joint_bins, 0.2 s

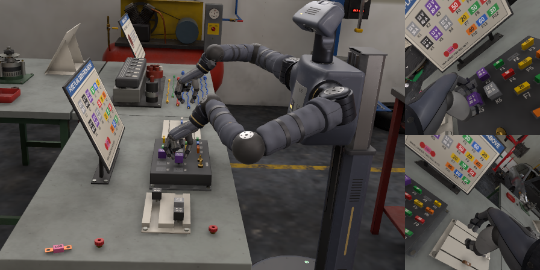R joints 95 78 -86 126 -113 74 -125, 479 -320 983, 0 0 -100, 100 -7 0, 23, tips 14 28 124, 24 66 125, 6 65 125, -10 40 66, -22 39 60. L joints 72 24 -79 107 40 -89 75, 535 19 881, 0 0 -100, -100 6 0, 25, tips 15 -26 124, 23 -66 125, 6 -67 124, -10 -42 56, -22 -41 51. Torso joints 630. Base. Camera 672 1611 1554, -13 -93 -35, -99 12 5

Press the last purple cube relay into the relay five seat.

128 128 128 128 128 128 128 60 128 128 128 128 128 128 128 128 128 128 128 128 128 128 128 128 128 128 128 128 128 128 27 128 128 128 128 128 128 128 128 128 128 128 128 128 128 128 128 128 128 128
